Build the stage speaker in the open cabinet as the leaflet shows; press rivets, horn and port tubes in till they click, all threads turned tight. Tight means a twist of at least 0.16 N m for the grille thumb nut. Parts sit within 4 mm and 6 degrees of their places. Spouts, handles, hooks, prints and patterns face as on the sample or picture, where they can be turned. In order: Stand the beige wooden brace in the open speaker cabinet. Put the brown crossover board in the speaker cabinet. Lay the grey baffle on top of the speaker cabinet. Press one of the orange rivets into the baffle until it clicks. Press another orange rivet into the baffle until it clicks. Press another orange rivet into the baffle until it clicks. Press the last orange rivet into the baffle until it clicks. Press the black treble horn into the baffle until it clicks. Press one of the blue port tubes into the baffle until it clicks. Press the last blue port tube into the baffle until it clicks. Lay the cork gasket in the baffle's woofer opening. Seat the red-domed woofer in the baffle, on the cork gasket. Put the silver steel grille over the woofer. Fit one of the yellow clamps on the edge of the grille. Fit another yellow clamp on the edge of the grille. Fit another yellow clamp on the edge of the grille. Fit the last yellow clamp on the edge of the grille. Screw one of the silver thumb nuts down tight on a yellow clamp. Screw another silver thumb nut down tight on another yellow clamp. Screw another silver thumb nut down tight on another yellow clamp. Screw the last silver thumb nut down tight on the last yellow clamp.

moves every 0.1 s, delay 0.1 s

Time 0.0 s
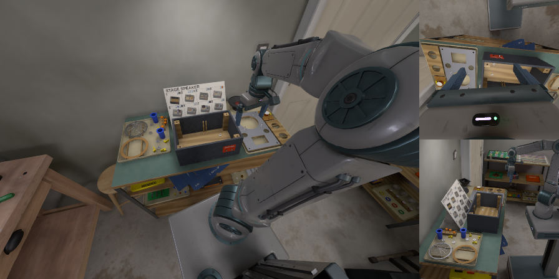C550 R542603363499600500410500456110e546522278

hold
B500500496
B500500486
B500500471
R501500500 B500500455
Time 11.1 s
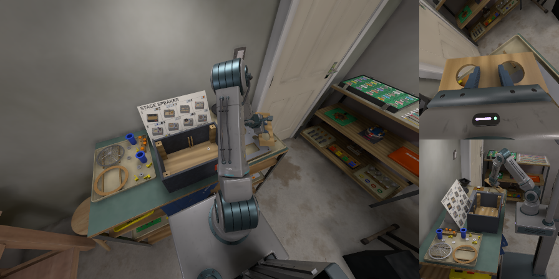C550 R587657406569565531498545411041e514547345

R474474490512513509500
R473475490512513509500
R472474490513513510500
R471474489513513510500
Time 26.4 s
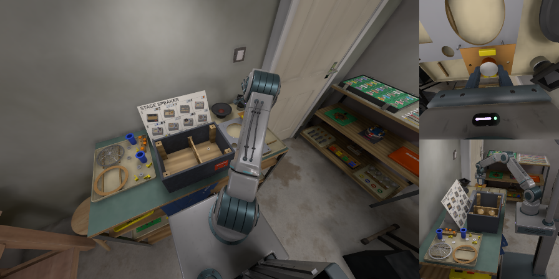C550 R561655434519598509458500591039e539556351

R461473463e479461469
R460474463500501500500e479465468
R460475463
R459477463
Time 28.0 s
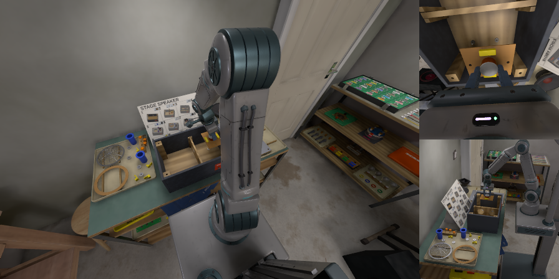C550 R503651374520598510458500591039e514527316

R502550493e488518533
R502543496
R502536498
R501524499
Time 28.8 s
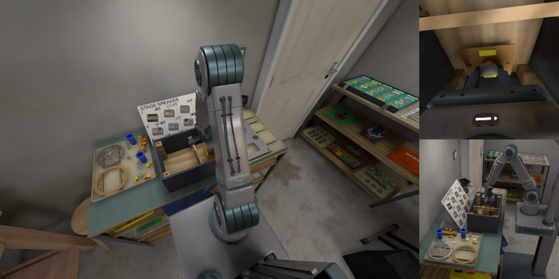C550 R504673372519598509458500591039e506536331

hold
hold
R499501501499500501500
R499502501499499502500
R500503501499500502500
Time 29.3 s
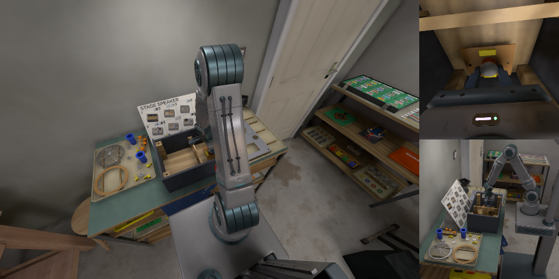C550 R504673372518598508458500591039e507537332

R500505500
R500506500
R500507500
R500506500
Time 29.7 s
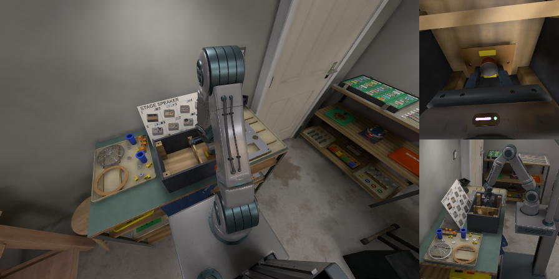C550 R504676372517598507458500591039e506538334

R499506500
R499506500
R500505500
hold
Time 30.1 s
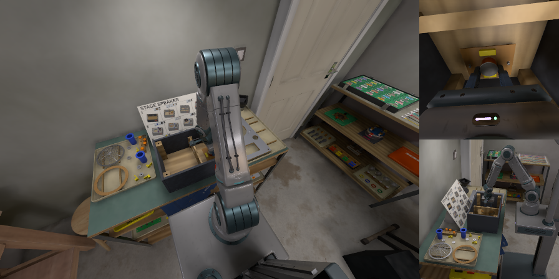C550 R503678372517598507458500591039e505540335

hold
hold
R500500500500499500515
hold
R500500500500500500500
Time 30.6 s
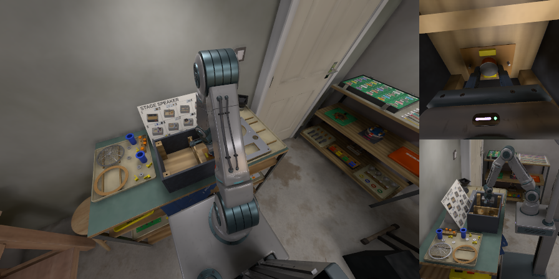C550 R503679373517598508457500591054e505540335

hold
R500498500
R500496500
R500488499
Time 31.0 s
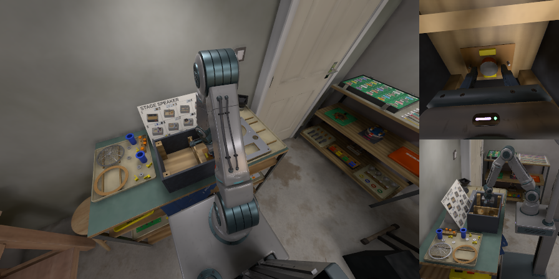C550 R503678373517598508458500591054e505539335

R501479499
R501467500
R502458501
R505451503499500501537e525477465
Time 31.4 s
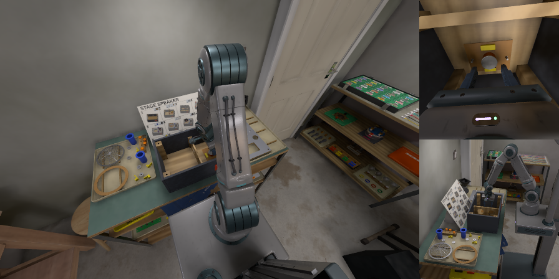C550 R504668372517598508458500591054e511532326

R511449505
R520452510499501502500
R528458514498501504500
R537470518497500505500
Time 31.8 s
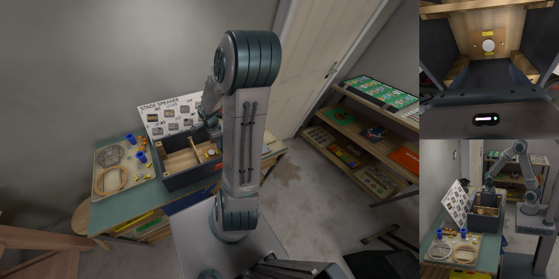C550 R509648375515599507458500591091e520526313

R544485521498500505500
R547501523498500504500
R547514523498500504500
R546525522498499503500
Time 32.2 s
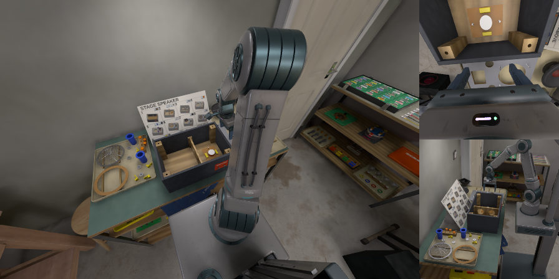C550 R527643384508600503458500591091e528528318

R544533520499500503500e530521533
R540538518499500503500
R538542516499500503500
R534543514499500502500
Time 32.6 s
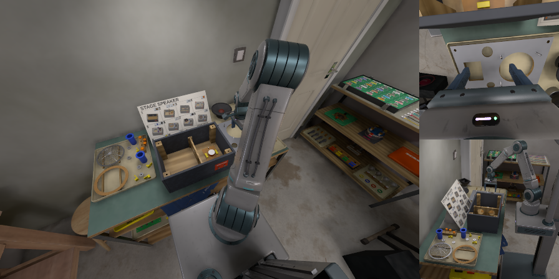C550 R544657393503600501458500591091e540538332

R530541513500500502500
R524534510500500501500
R517525507500500501500
R509515504
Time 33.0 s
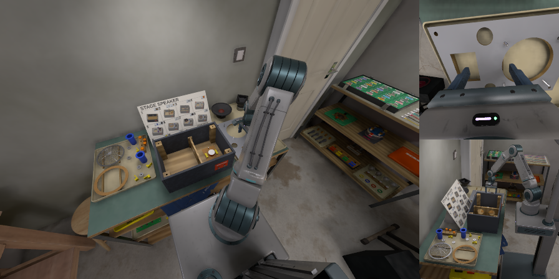C550 R555673398500600500458500591091e548548341

hold
hold
R500499500
hold
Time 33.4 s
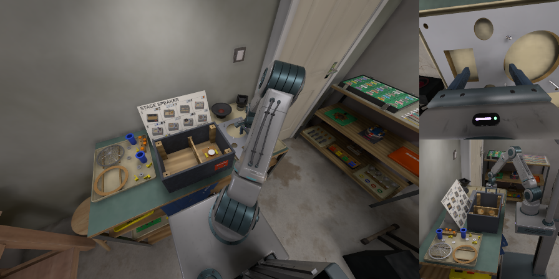C550 R557675398500600500458500591091e549549342

hold
R499503502
R498507505
R499511504
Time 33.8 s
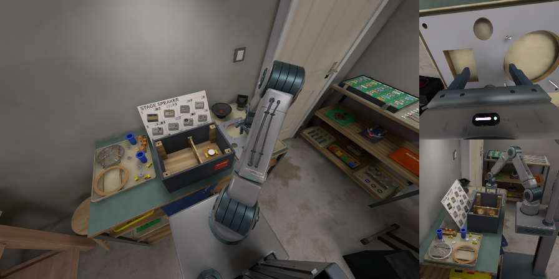C550 R557676399500600500458500591091e549550343

R500512502
R500512499
R499511500
R499509500
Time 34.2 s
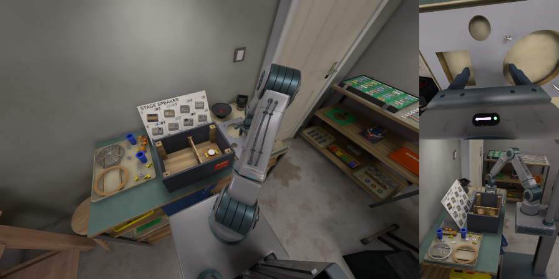C550 R557681400500600500458500591091e549553346

R500506500
hold
hold
R500500500500500500460
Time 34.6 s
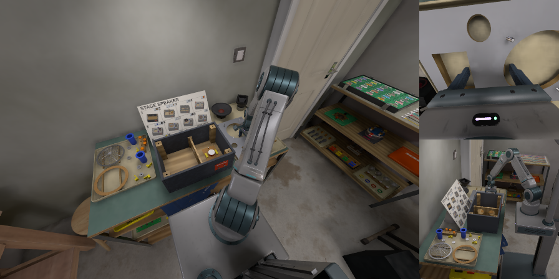C550 R557683400500600500458500591091e549554347

R500500500500500500460
R500500500500500500460
hold
hold
hold
R500500500500500500460
R500500500500500500490
R500500500500500500490
R500500500500500500490
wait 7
R499500500
hold
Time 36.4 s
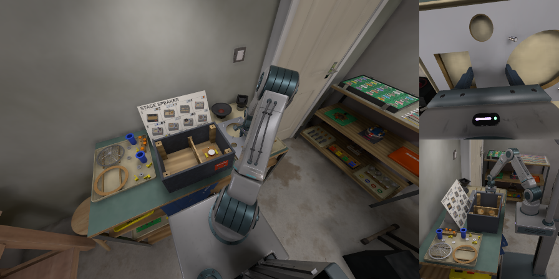C550 R557683400500600500458500591070e549554347

hold
R500497500
R500492500
R501483501
R502473502501498500500e501486486
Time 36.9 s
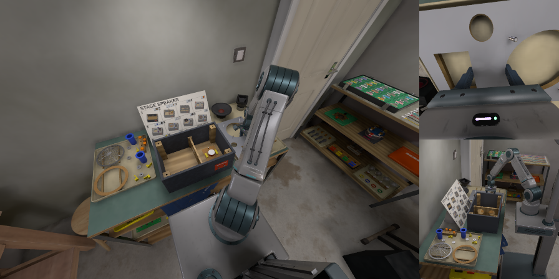C550 R557680399500600499458501591070e549553345

R505461503501496500500e503481480
R507452504501494500500
R507446505501491500500
R504443505500489500500
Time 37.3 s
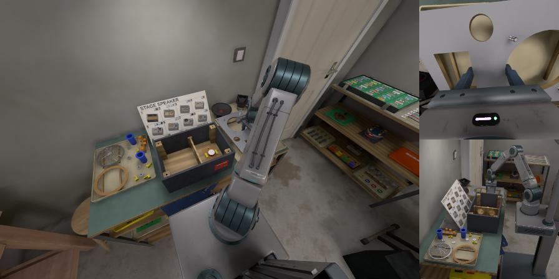C550 R559663401500600500450500587070e549545337

R497443502500486500500
R488446498500484501500
R478453493500482501500
R470459490500481500500
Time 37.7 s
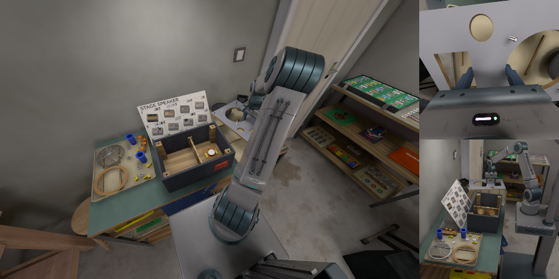C550 R555641400500600500431500573070e545536326

R462467487500480500500e485482475
R457473484500480501500
R453481481500480501500
R450486480500480501500
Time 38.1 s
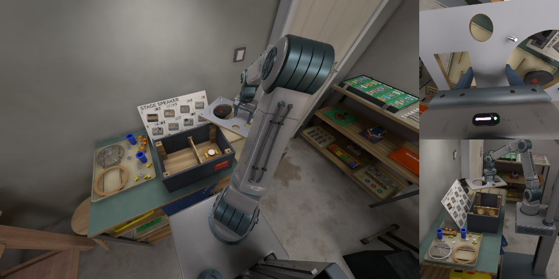C550 R538630394500600500413500550070e538529317

R447491479500480501500
R447494478500480501500
R446499477500480501500
R445502477500480501500
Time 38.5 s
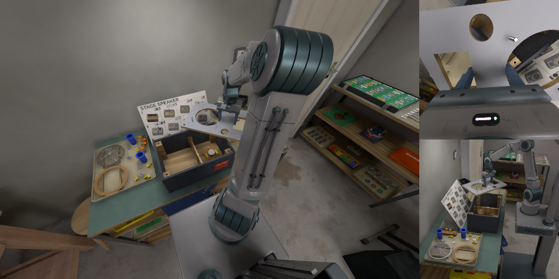C550 R517628384500600500403500523070e530525310

R446505476500480501500
R448506476500480501500
R451508477500480501500e492499499
R453510478500480501500
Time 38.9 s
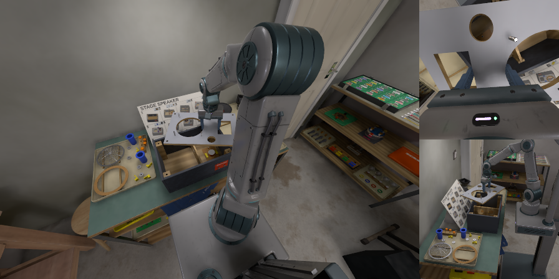C550 R495631374501600500400501494070e525524307

R457513479500480501500
R461514479500480501500
R469515483500483501500
R477516487500486501500
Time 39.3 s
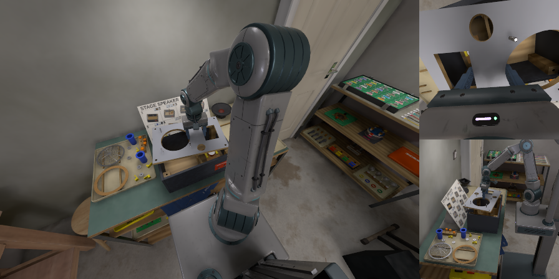C550 R480637366500600501406501467070e522525310

R486514492500491501500
R492511495499495501500
R498505498499498500500
hold
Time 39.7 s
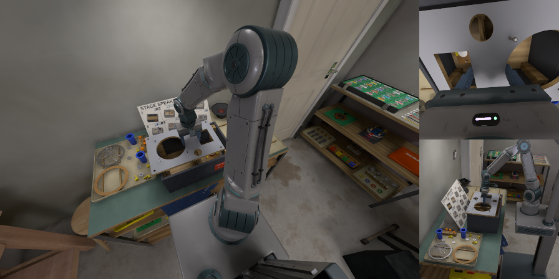C550 R476642363500600500409500458070e521526314

hold
R500499500500500501500
R500499500
hold
hold
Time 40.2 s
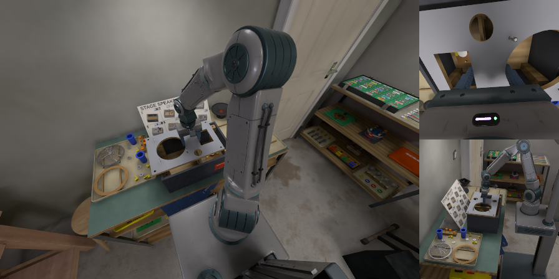C550 R476642363500600500409500458070e521526314

R502499500500500501500
R505499501
R511500501501500502500
R515501501501501502500
R518502501502501503500
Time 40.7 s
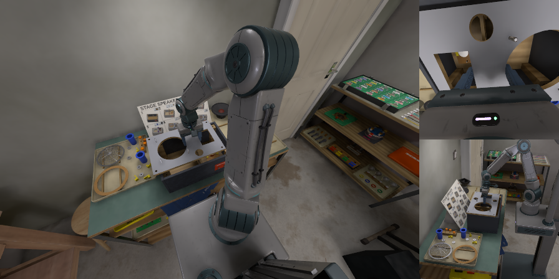C550 R479642364499600501409499458070e523525312

R517501502
R513501502501500502500
R508501501
R504502500
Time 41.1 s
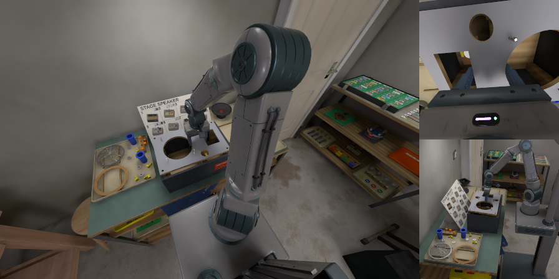C550 R485643365496600503409498458070e524525310

R502504499
R502505499500500501500
R503505499
R503504499500500500500
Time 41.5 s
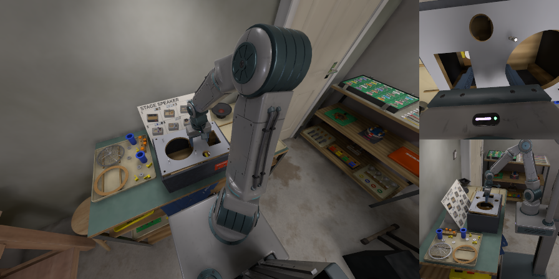C550 R486645364496600503409497458070e525525311

R501505499499500498500
R499505500498500498500
R499505500498500498500
R499504500
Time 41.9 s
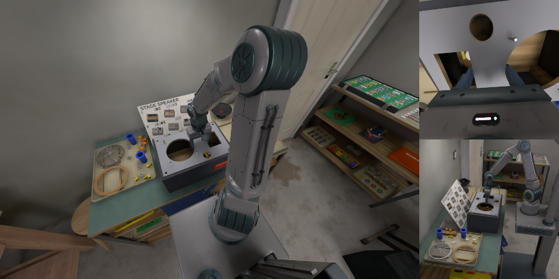C550 R486648364498600502409499458070e524526315

R499504500499500499500
R499503500
hold
hold
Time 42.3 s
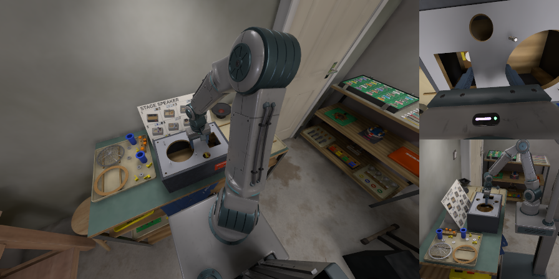C550 R486649365500600501409500458071e524527316

hold
R499503500500500500516
Re503502503
hold
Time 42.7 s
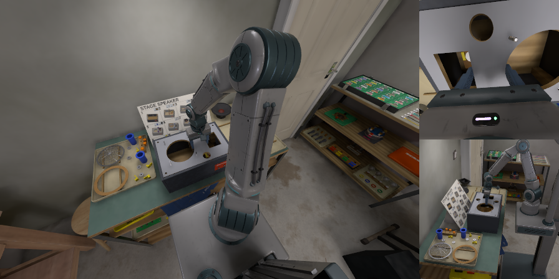C550 R486649365500600501409500458087e524527317

hold
R500497500
R500495500
R497489501
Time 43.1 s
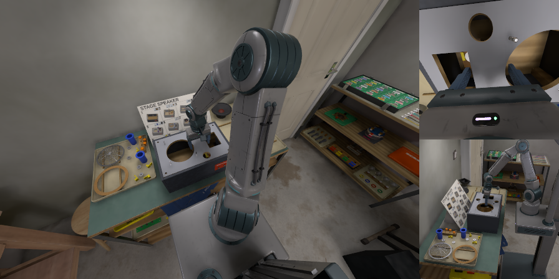C550 R486649365500600501409500458087e525527316

R491482502
R480476505500501500460
R468473507499502501460
R457475509499502501460
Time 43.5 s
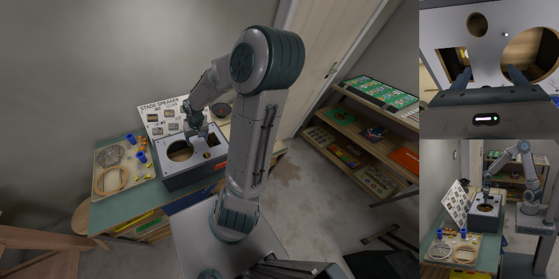C550 R481641366500600501409500459056e522526313

R450480510
R445487511500501501500
R442493511500502501500
R442500511500502501500
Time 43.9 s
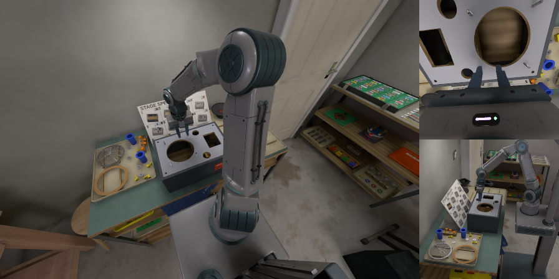C550 R460634369499600500408499461031e515530321

R442506511500502501500e473522534
R442511510500502501500
R443516510500503501500
R444521509500503501500
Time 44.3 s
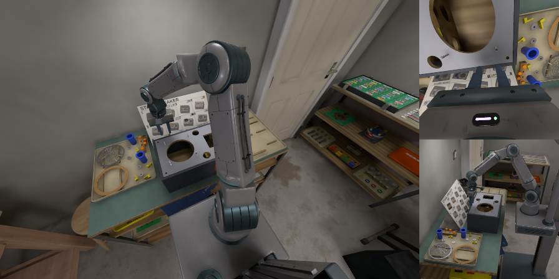C550 R436637373498600499407498464031e502540334

R446525509500503501500
R449528508500504501500
R451532508501505501500
R454536507501507500500
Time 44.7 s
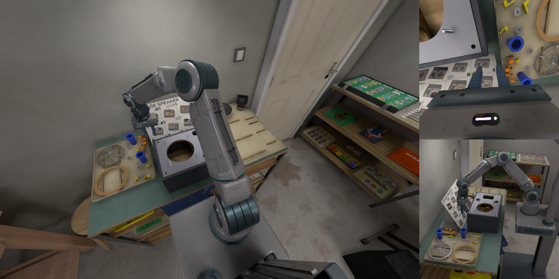C550 R414647376497600498405497469031e485553342

R458540507501508499500
R464542506501509499500e464542509
R471542505501510499500
R480537504501509499500
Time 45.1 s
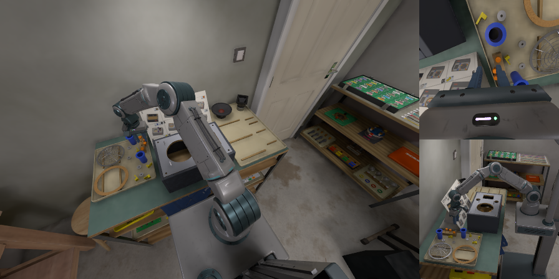C550 R398663378499600499402499481031e470570346

R488528503501507499500
R494516502501505500500
R498506501
hold
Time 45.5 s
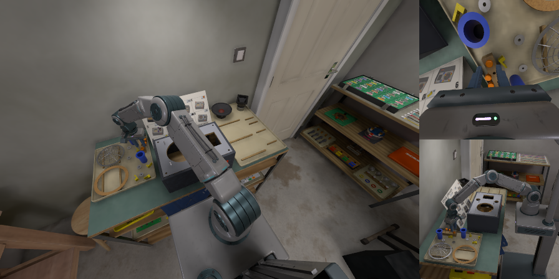C550 R393673379500600500401500490031e465577345

R501500500
hold
hold
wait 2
R500503498
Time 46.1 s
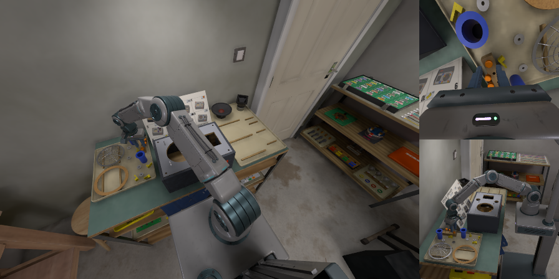C550 R393673379500600500401500490031e465577345

R501507496499500501500
R501511496
R501512499
R500510500
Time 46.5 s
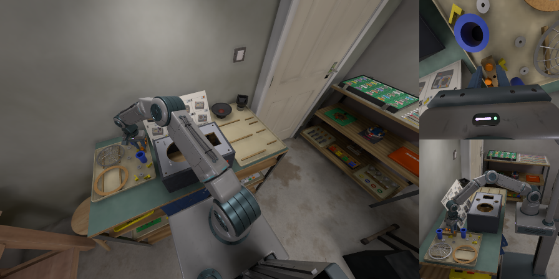C550 R393677378499600499401499490031e465578346

R500507500
hold
hold
hold
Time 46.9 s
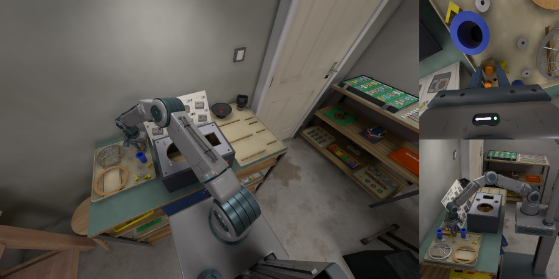C550 R393679378499600499401499490031e464579346

R500500500500500500469
hold
hold
hold
hold
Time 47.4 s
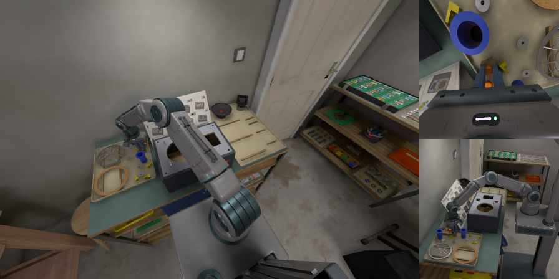C550 R393679378499600499401499490016e464579346

hold
R500496500
R500492500
R500485500
R500478500
R501470500
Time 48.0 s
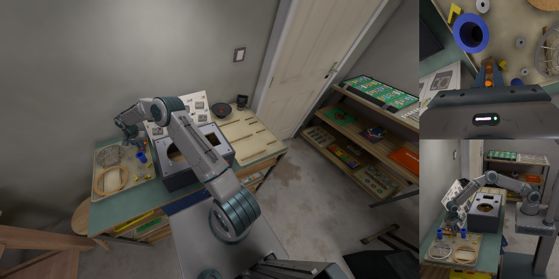C550 R393675378499600499401499490016e465576345

R502464500
R509460497
R516459495e520470494
R526458491500501499500e527464493
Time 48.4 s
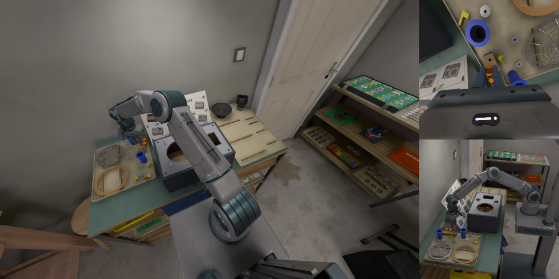C550 R395660377499600499401499490016e471565343

R534459489
R540460487
R543462486
R545468484
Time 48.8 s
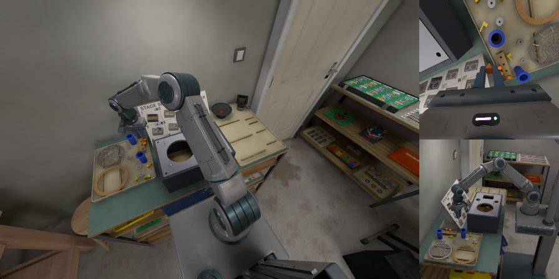C550 R409644373499600500400499491016e485549337

R545476483
R540488485500501499500
R532498488
R519506492
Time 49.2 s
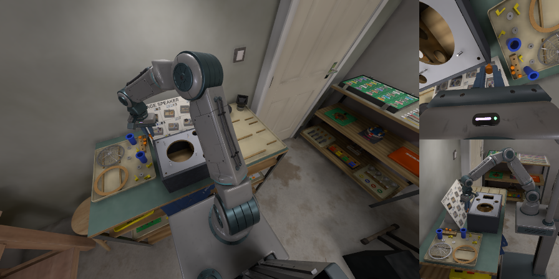C550 R426636367500600500400500491016e496537329

R510507496
R503505499
hold
R500500500
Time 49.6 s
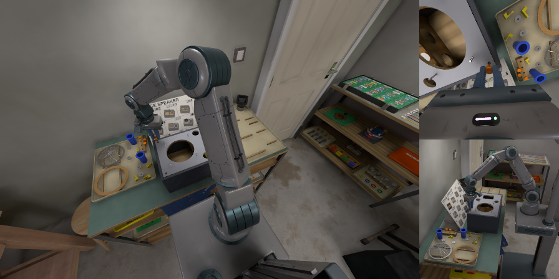C550 R430638366500600500400500491016e497537328

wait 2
R500501499500501501500
R500503499499501501500
R500506499
R499507500
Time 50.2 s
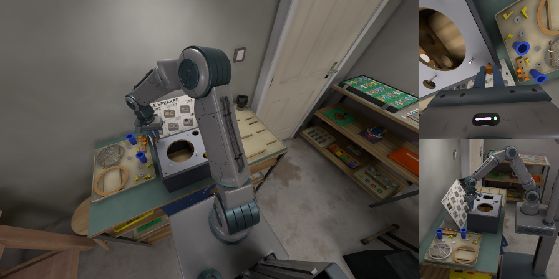C550 R430639365500600499400499492016e497537329

R500508500
R500509500
R500509500
R500508500
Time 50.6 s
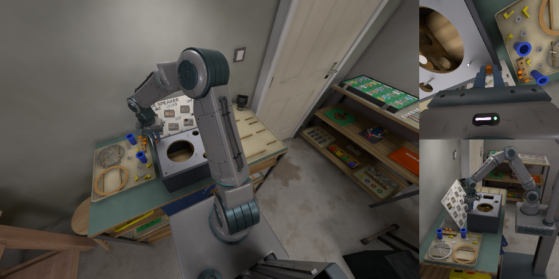C550 R430643365500600499400500492016e496538330

R500508500
R500509500500500501500
R500510500
R501512500
